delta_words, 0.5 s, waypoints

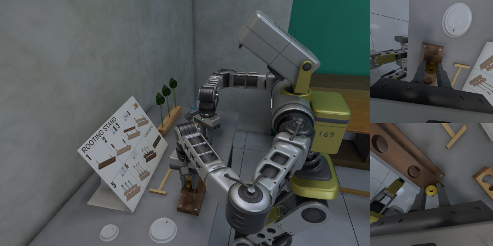R 69 603 859, 0 100 0, -62 0 78, 27. L -13 605 599, 0 100 0, -95 0 32, 26. Base. Camera 722, -2 52 86, 100 4 0

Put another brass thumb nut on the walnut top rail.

R left 3 down 3 near 2 cw 65 close 27 L left 1 down 2 away 4 cw 64 close 9 B500500500
